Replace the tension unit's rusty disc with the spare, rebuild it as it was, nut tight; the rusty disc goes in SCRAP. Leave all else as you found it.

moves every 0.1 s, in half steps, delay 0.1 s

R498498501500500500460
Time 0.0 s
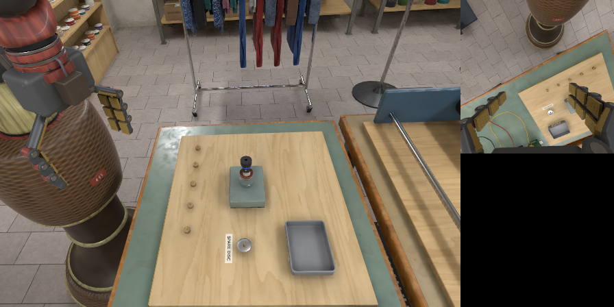C545 R435584341500600499543501590132e365466403

R506500506500510500460
R521504513500524500460
R545510523500534500500
R570516535500538500500
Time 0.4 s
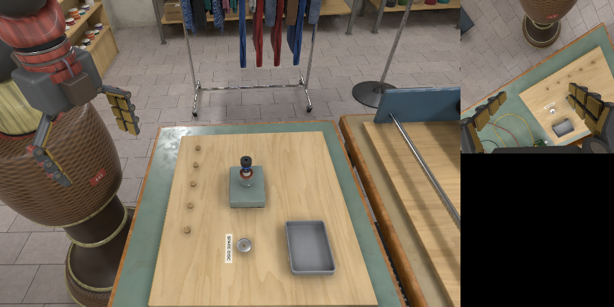C545 R438585343500600499553501585129e367467402

R585520544500538500460
R591522549501536497460
R592524551501536497460
R592524551501536497460
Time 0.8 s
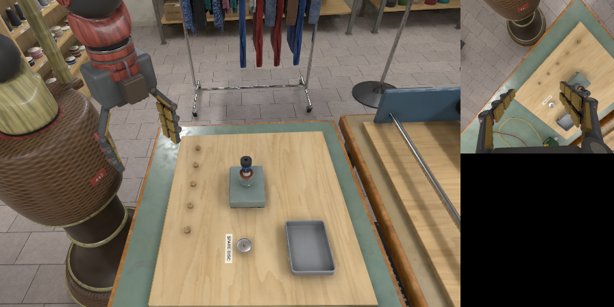C545 R457590352499600499574501567097e377470400

R593526548502538499460
R593528548502538499460
R593528548501538497467
R593528548501536497500
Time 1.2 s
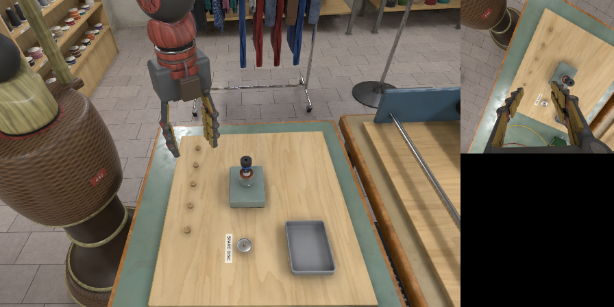C545 R477597362499600500590501544060e392475399

R589530546501536497500
R582534543501538497500
R566532533501528497500
R543526521501514497500
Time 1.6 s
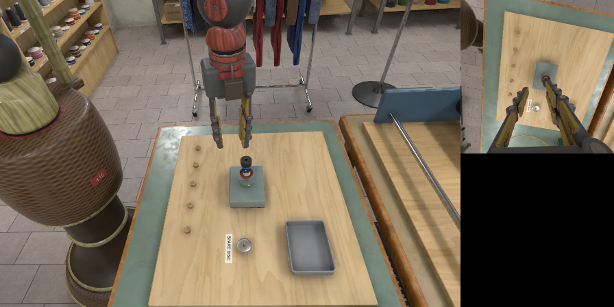C545 R496604372499600500598501518041e407483399

R519516511
hold
R497496499
hold
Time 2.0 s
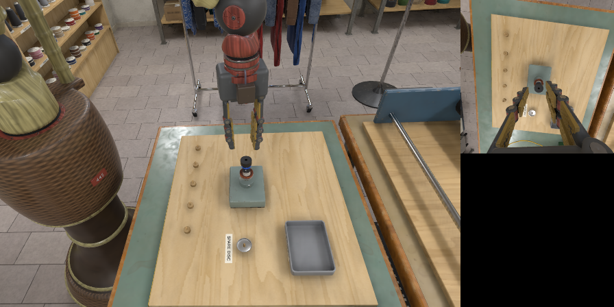C545 R500608374500600500599500515041e412487400

hold
hold
hold
R495494496
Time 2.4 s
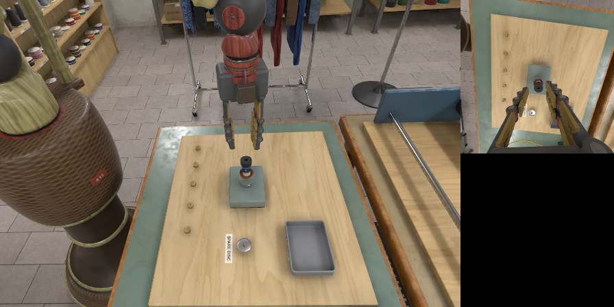C545 R501608374500600500599500515041e412487400

hold
hold
hold
R497498499
R499506496
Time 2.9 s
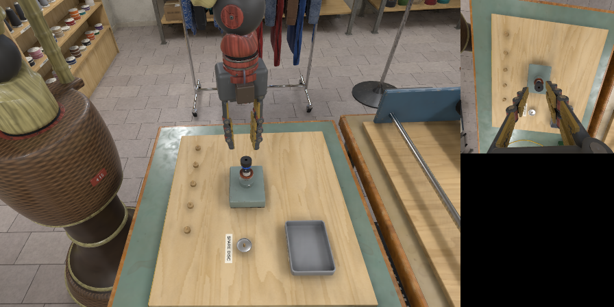C545 R500607373500600500599500515041e412487400

R500518493
R502532489
R504540488499500498500
R502542492
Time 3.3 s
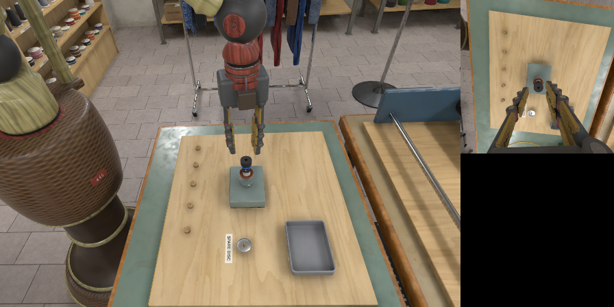C545 R501611372500600500599500515041e414489399

R498536497
R496524501
R496514501500500500475
R497506499
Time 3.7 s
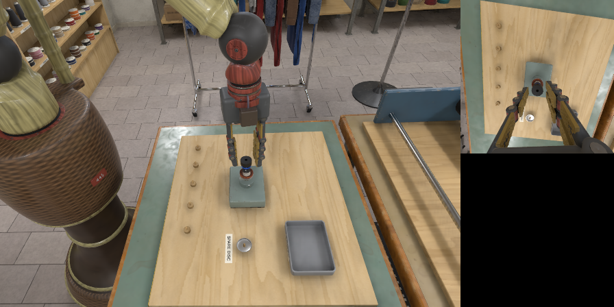C545 R502620371500600499599500515041e417492397

hold
R497498499
hold
hold
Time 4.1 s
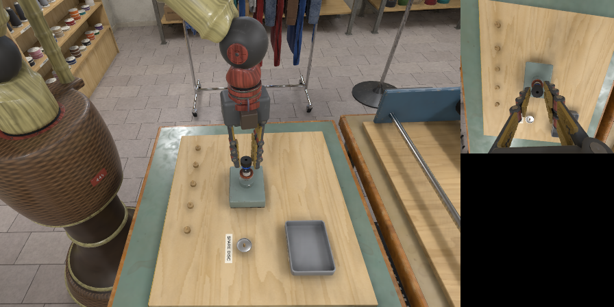C545 R502621371500600499599500515027e417493397

hold
hold
hold
hold
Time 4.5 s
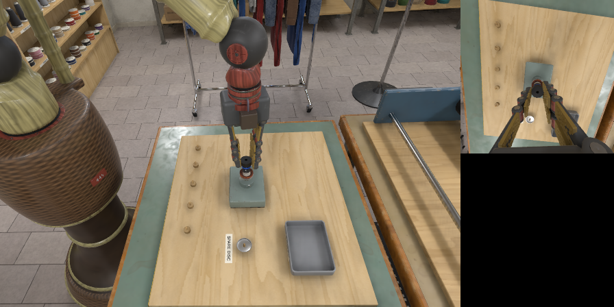C545 R502621371500600499599500515025e417493397

hold
hold
R496496501
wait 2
R496496501500486500500
R496496501500470500500
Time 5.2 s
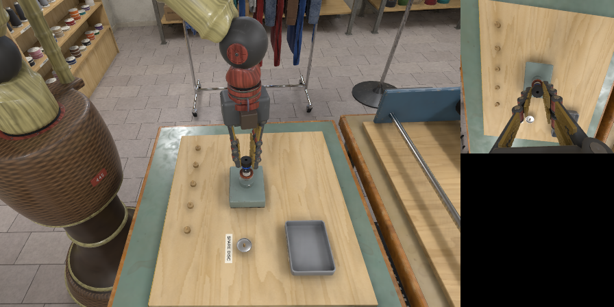C545 R502621371500600499599500516025e417493397

R496494501500450500500
R496494501500432500500
R496494501500412500500
R496494501500396500500
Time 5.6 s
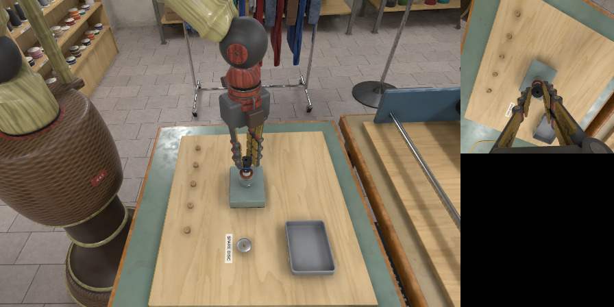C545 R502621371500600499585500553025e417493398

R496494501500388500500
R496494501500386500500
R496492501500386500500
R496492501501386502500
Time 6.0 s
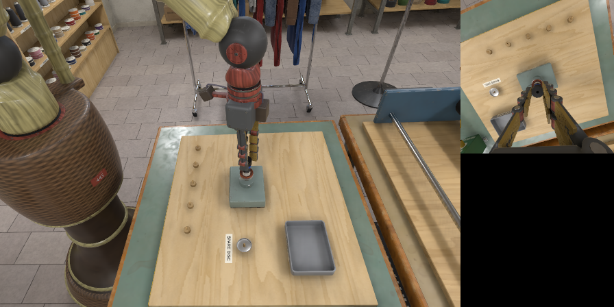C545 R502621371501600499521501598025e417493398

R496492501501386502500
R496492501500386500500
R496492501500386500500
R496492501500386500506
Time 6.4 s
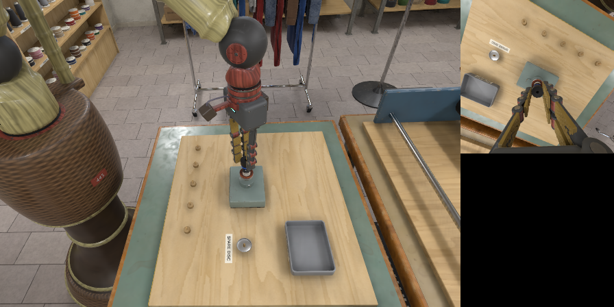C545 R502621371501600499443501582025e417492398

R496490501500388500500
R496490501500388500500
R496490501500386500500
R496490501500386500500
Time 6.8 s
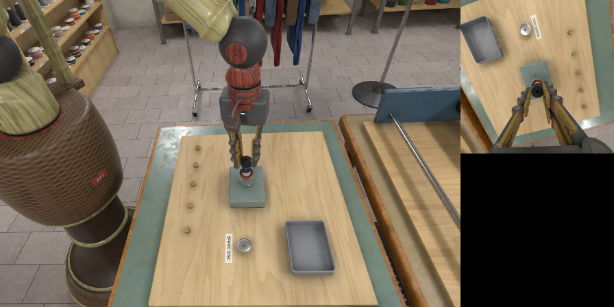C545 R502621371501600500401501516025e417492398

R496490501498386501500
R496490501498386501500
R496490501500386500500
R496488501501394502500
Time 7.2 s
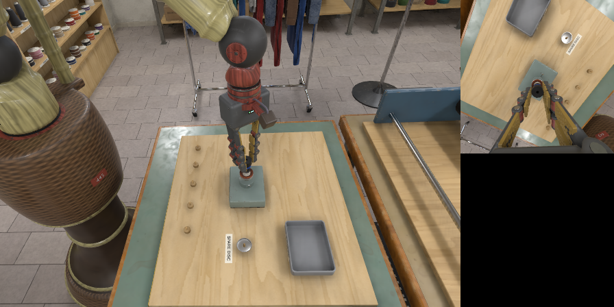C545 R502621372501600499421500439025e417492398

R496488501500432500500
R496488501500472500500
hold
hold
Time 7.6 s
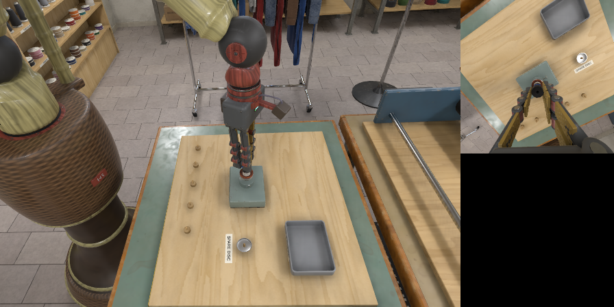C545 R502621372501600499452500412025e417492398

R497492499500500500512
R497494499500508500500
R497496499500548500500
R497496499500590500500
R499496498500610500500
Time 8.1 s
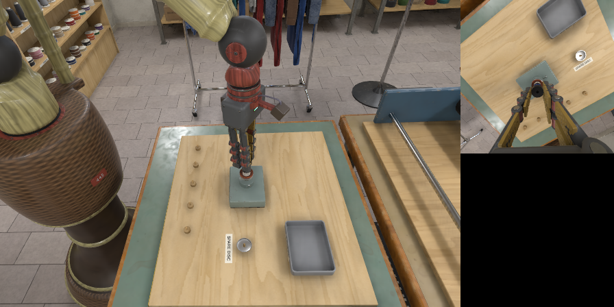C545 R502621372501600499440500420028e417493398

R499498498500614500500
R499498498500614500500
R499496498500616500500
R499496498500616500500
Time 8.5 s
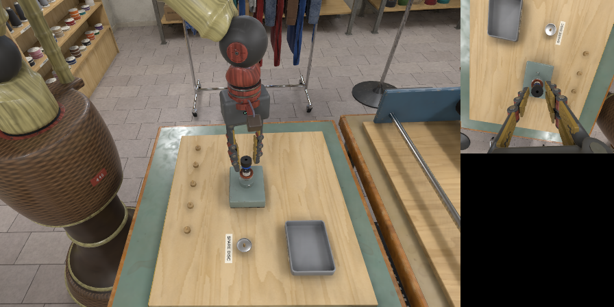C545 R502621372500600499401500488037e417493398

R496496498500614500500
R496496498499614498500
R496496498499614498500
R497496499502614499500
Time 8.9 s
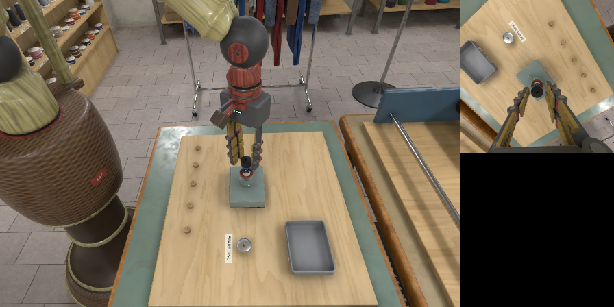C545 R502621371500600499425501566037e417493398

R497496499502616499500
R496496498500616500500
R496496498500614500500
R497496499500614500500
